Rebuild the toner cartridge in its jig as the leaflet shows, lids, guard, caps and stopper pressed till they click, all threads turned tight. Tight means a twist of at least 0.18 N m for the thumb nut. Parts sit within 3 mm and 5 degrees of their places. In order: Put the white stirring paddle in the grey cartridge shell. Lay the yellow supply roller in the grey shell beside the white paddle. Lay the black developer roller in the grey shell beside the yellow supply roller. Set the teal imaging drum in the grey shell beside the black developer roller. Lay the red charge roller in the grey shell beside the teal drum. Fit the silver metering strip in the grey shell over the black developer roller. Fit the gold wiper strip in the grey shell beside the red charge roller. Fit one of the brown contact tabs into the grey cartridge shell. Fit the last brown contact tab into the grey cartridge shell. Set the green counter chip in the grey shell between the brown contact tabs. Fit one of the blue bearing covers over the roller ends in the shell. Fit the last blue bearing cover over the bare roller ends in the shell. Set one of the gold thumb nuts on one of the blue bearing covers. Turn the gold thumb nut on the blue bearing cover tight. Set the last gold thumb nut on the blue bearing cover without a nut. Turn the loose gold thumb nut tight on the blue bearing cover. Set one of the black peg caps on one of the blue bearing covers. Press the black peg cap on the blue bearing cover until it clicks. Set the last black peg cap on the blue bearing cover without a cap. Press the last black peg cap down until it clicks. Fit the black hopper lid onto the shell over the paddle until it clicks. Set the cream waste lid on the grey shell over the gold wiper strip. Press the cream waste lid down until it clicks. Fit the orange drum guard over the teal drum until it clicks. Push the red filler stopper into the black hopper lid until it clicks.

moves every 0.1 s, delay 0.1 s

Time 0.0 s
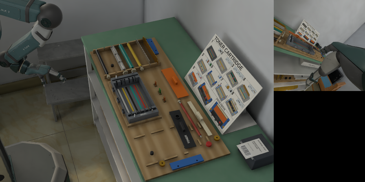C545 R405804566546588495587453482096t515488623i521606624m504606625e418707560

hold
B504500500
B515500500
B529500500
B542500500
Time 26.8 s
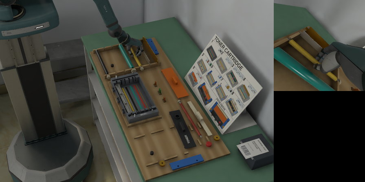C545 R499840662500600500594500534010t515534624i523559625m506559625e440707636

R499480500
R500473498
R499469486497500503500
R498470471495500505500
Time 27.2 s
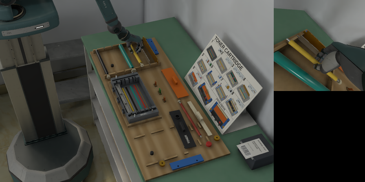C545 R499834662500600500594500534010t515534624i523559625m506559625e440699636

R498480459493501507500
R498492451492501509500
R498499448492501511500
R499501448493501511500
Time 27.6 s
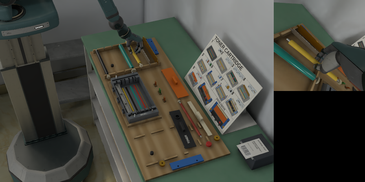C545 R498824645491599491594512533010t515534624i523558625m506559625e441688628

R498502447494501510500
R498502446494500510500
R498502446495500511500
R498503446496501511500
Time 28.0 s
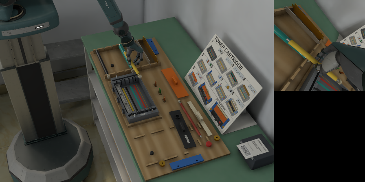C545 R497824623476595482591529530010t515534624i523558625m506559625e443688616

R498503446497501511500
R498502446498501511500
R498502446499501511500
R498502447500500511500
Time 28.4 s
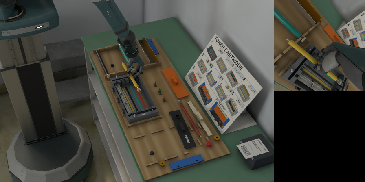C545 R495825603462590478586543528010t515534624i523558625m506559625e444692603

R498504450500500511500
R499506455501500509500
R499509469501500506500
R499511484501500503500
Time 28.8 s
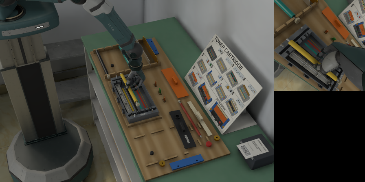C545 R494827581448582478578557527010t515534624i523558625m506559625e444701590

R499508494
R500503499500500500500
hold
hold
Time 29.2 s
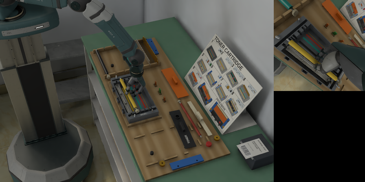C545 R494830575444580479575560528010t515534624i523558625m506559625e443707588

R501501501500501500500
R501502501500502501500
hold
hold
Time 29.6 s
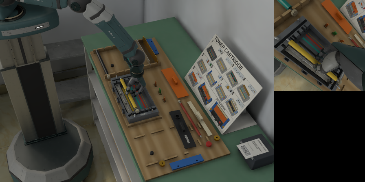C545 R494831575443580480575560527010t515534624i523558625m506559625e443708588

hold
R500501501
R500503500
R500504500
R499505500
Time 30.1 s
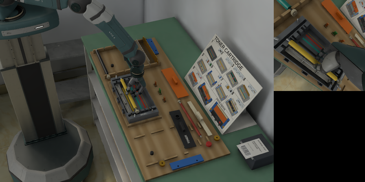C545 R494831575443580480575561526010t515534624i523558625m506559625e443709588

R499505500
R500505500
R500505500
R500505500
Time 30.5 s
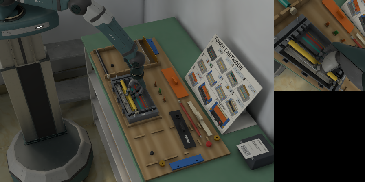C545 R494834575443580480575561526010t515534624i523558625m506559625e443711588

R500505500
R500505500
R500505500
R500505500
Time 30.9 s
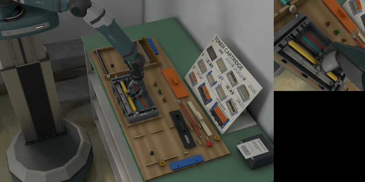C545 R494836575443580480575561526010t515534624i523558625m506559625e443713588

R500504500
hold
hold
hold
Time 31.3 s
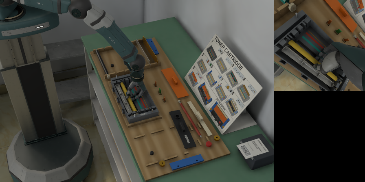C545 R494838575443580480575561526010t515534624i523558625m506559625e443715588

Rt501512496i499493498m500495498
Rt500499500i500499500m500499500
Rt500498500i500502500m500502500
Rt500496500i500504500m500504500
Rt500494500i500509500m500508500
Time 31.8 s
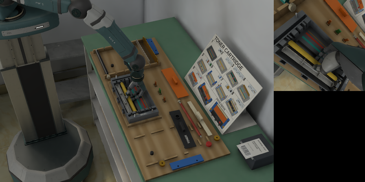C545 R494838575443580480575561526014t515531624i524560625m506560625e443715588

R499500500i500509500m500508500
Ri500506500m500505500
Ri500502500
hold
Ri500499500
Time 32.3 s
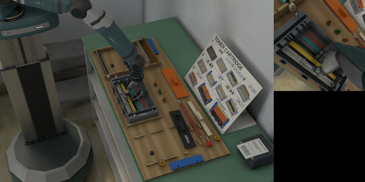C545 R494838575443580480575561526028t514525624i524569625m506569625e443715588

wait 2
R500494500
R500488500
R499480502500500499500
R496475506500500498500
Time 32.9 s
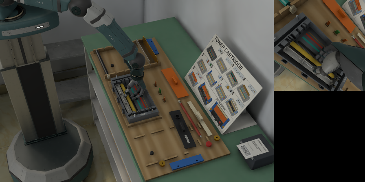C545 R494834575443580480575560526028t514525624i524568625m506569625e443712588

R488477521499501495500
R479483535499502491500
R474489544499502489500
R472494546500502488500
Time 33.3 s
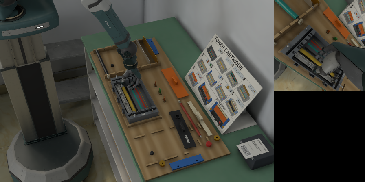C545 R488826586451585480582553524028t514525624i524568625m506569625e443695592

R472498546501502488500
R472500546502501489500
R472500547502500489500
R472499547503499488500
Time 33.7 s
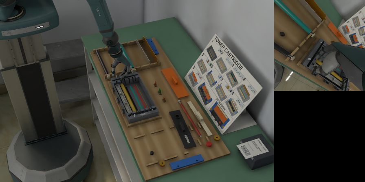C545 R477825605467593482590537523028t514525624i524568625m506569625e441683604

R472500547504499488500
R472500547506498489500
R472500548507498489500
R472501547507497489500
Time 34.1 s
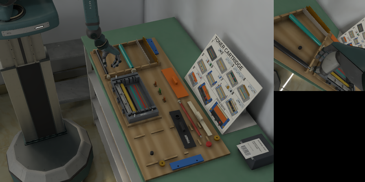C545 R465825625484598488594519527028t514525624i524568625m506569625e440680617

R473502545508496490500
R477503540508496491500
R483508528506497494500
R490512516
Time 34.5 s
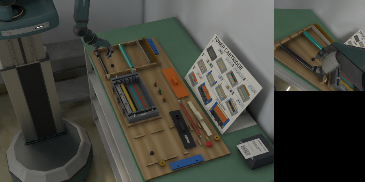C545 R456826643499600498594502533028t514525624i524568625m506569625e438684632

R496509508502499499500
hold
hold
hold
